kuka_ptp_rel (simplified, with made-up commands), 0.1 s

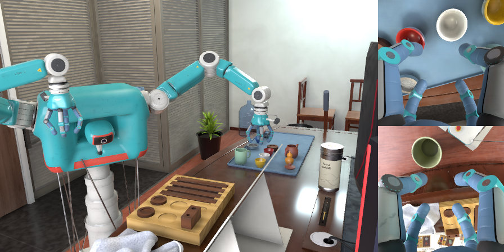R joints 106 56 -55 122 122 -102 20, 310 -137 280, -1 0 -100, 24 97 0, 51, tips 0 -32 123, 32 0 123, 0 32 123, -32 0 123. L joints 31 123 -65 90 -52 61 -57, 256 694 91, -1 -1 -100, 87 -49 0, 63, tips 0 39 123, 39 0 123, 0 -38 123, -39 0 123. Torso joints 327. Base. Camera 1416 -214 564, -87 41 -26, 44 90 -3

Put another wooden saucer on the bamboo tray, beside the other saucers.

R: GRIP(51.1)
L: PTP_REL {A1 -0.48, A2 -2.02, A3 -1.71, A4 -5.60, A5 2.09, A6 0.81, A7 -2.31}
L: GRIP(63.6)
